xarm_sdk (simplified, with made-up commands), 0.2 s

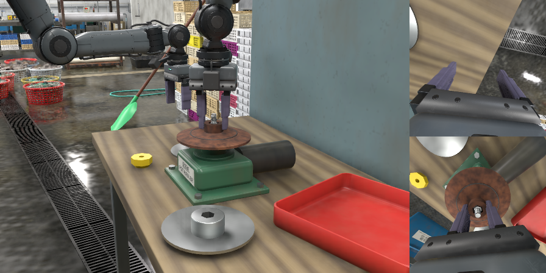R 392 -198 139, 0 0 -100, 77 -64 0, 38. L 539 241 81, 0 0 -100, 0 100 0, 94. Camera -78 -931 380, 50 81 -30, 85 -52 0
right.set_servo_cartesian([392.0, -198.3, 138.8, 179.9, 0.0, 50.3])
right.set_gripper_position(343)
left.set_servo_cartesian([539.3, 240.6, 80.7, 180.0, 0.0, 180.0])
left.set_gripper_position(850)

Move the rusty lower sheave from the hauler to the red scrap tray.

right.set_servo_cartesian([392.4, -197.5, 183.4, 180.0, 0.1, 50.3])
right.set_gripper_position(251)
left.set_servo_cartesian([539.6, 239.9, 80.5, 180.0, 0.0, 180.0])
